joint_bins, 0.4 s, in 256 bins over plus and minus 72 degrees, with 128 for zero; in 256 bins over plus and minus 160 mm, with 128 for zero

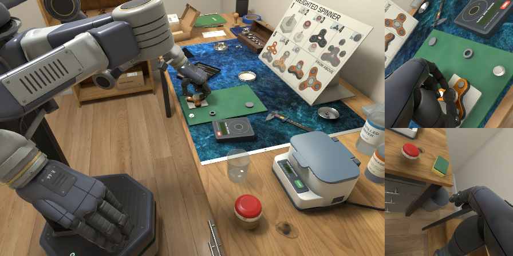R joints 11 100 89 124 -65 -100 -112, 267 -471 187, 0 0 -100, 94 -34 0, 96, tips 15 -12 123, 21 106 124, 4 106 125, -13 107 122, -28 104 102. L joints 21 17 -38 104 9 -81 4, 488 105 29, -1 0 -100, -96 29 1, 12, tips 17 -28 106, 17 -66 108, 6 -43 69, -10 -40 62, -21 -40 56. Torso joints 503. Base. Camera 429 -732 594, 3 76 -65, 100 -9 -5

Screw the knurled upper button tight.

128 128 128 128 128 128 128 255 128 128 128 128 128 128 128 128 128 128 128 128 128 128 128 139 151 126 102 193 115 45 0 128 127 127 128 129 127 128 128 125 128 127 126 128 127 126 128 128 128 128
